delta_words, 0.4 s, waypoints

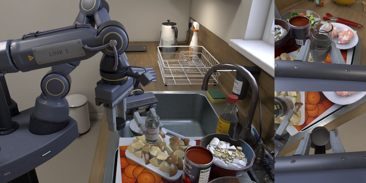R -55 345 499, 0 100 0, -42 0 -91, 41. L 43 409 560, 38 34 -86, -91 0 -40, 41. Camera 735, 0 45 89, 100 0 0

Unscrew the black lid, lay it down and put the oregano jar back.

R right 30 down 91 near 2 cw 8 close 10 L right 127 down 4 away 75 ccw 24 close 10
